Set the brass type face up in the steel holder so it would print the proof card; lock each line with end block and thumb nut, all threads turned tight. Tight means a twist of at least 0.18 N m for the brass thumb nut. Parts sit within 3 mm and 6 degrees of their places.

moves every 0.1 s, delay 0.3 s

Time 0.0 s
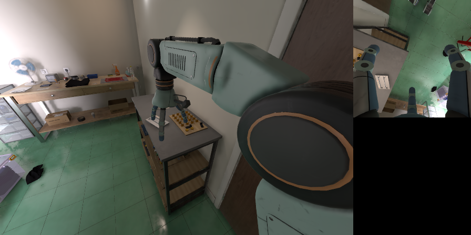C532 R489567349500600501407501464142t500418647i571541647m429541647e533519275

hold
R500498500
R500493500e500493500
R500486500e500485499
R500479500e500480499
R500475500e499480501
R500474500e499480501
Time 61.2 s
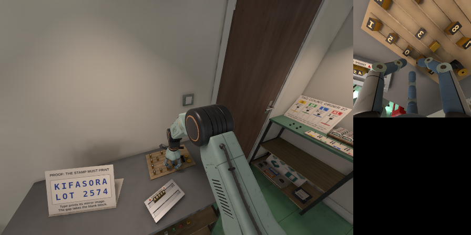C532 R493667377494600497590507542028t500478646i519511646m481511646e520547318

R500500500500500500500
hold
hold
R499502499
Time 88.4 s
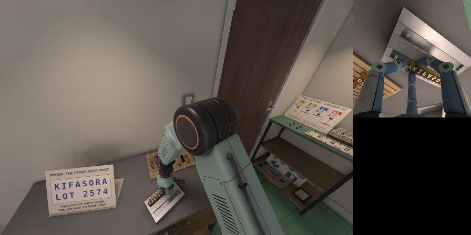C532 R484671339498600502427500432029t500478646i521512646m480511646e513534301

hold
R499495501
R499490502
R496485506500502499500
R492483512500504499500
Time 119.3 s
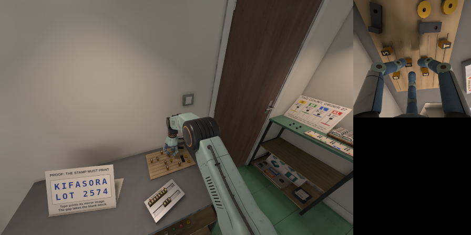C532 R490665408494600497479496402029t500478646i519511646m480511646e518568331

R500503512
hold
hold
hold
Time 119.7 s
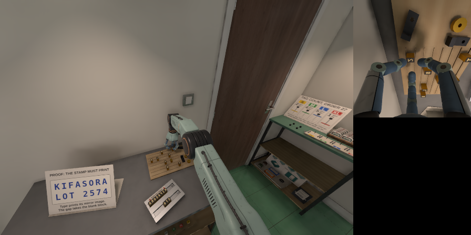C532 R490667416494600497485496401029t500478646i519511646m480511646e519584337

hold
R500502501
R500505501
R501508501
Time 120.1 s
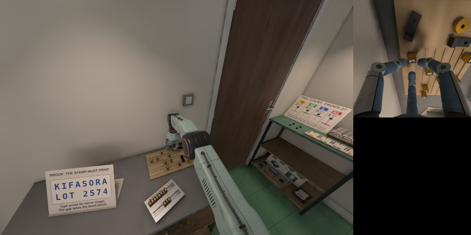C532 R490667416494600497485496401029t500478646i519511646m480511646e519584337

R501509501
R500507500
R499505500
hold
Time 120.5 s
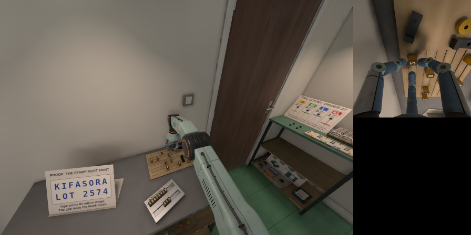C532 R490670416494600497485496401029t500478646i519511646m480511646e519586337

R500501500
hold
hold
Rt500504500i496498500m503498500
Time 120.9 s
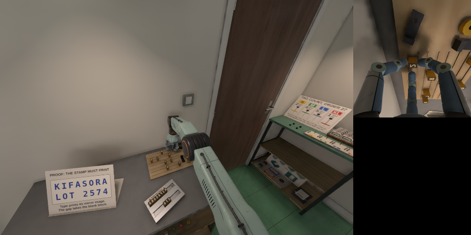C532 R490672416494600497485496401029t500478646i519511646m480511646e518587337

hold
Rt500504500i500499500m503498500
Rt500504501i501500500m504498501
Rt500499500
Rm504498500
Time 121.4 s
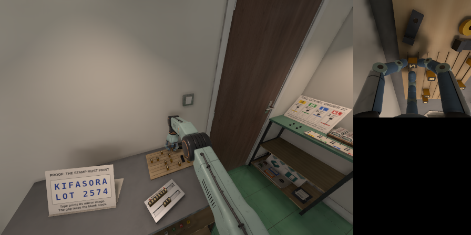C532 R490672416494600497485496401023t500481646i517511647m483509646e518587337

Rm505497500
Rm505497500
Rm505497500
Rm505497499
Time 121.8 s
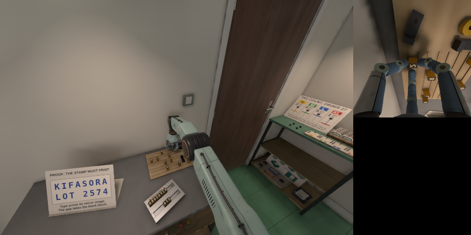C532 R490672416494600497485496401022t500480647i519511647m487507647e518587337

Rm505497499
Rt500501500i498499499m502499499
Rt500505498i493496497m506497496
Rt500509496i488493494m510495493
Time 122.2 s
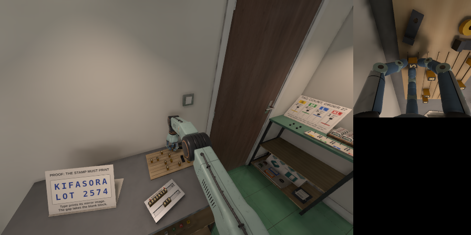C532 R490672416494600497485496401018t500480646i519511647m492504647e518587337

Ri488493494m510495493
Rm509495495
R500497500t500507497
R500492500i489493495
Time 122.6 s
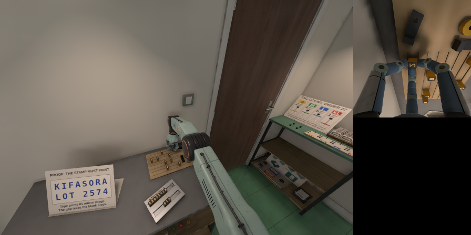C532 R490672416494600497485496401012t500483645i516510646m495502645e518587337

R500486498500502500500
R500480494500505500500
R501481486499513499500t500508496i489492494m509496494
R501487474499523499500t500509496m510495493
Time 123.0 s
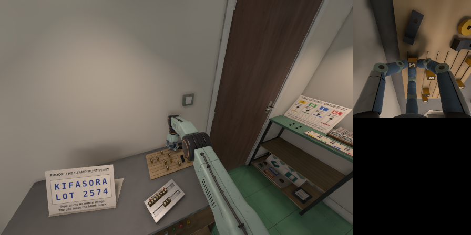C532 R490669416494600497484496401011t500483645i516510646m495502645e519585337

R501493462498535498500
R502496452497544498500m510496494
R503499444497551497500
R503500441497554497500
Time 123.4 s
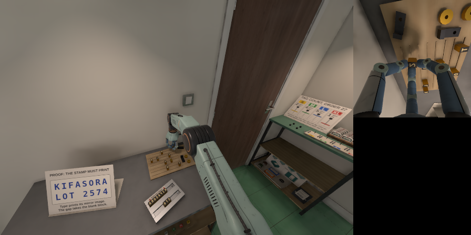C532 R490663408494600498460496409011t500483645i516509646m496502645e519566330

R503501441497554497500
R503501442497554498500
R503500440498556498500
R502500440498555498500
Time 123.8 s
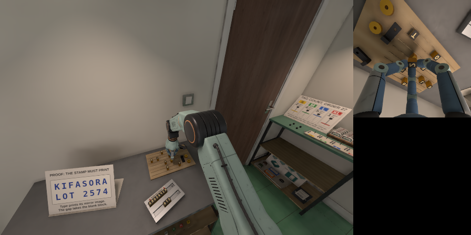C532 R491662382496600500405496471011t500483645i516509646m496502645e519547318

R503501440498555498500
R503502441498555498500
R502502445498552498500
R502503450499548499500
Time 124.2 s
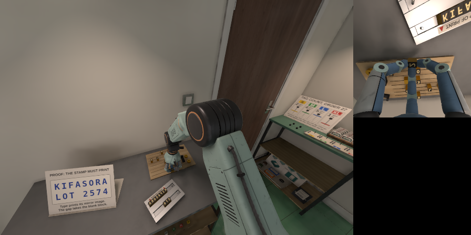C532 R492663359497600501409497541011t500483645i516509646m496502645e520534304

R502504461499538499500
R502503473499527499500i488491493m509496495
R501503484499516500500
R500501493499507500500
